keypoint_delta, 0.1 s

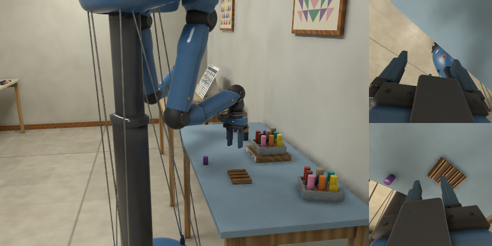R 214 499 1413, 1 100 -1, 78 -1 -63, 42. L -33 463 1970, 0 100 0, 62 0 -79, 94. Base. Camera 625, 0 27 96, 100 1 0

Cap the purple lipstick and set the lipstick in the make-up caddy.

R453506532498499501498500501 L501500500 B500500500
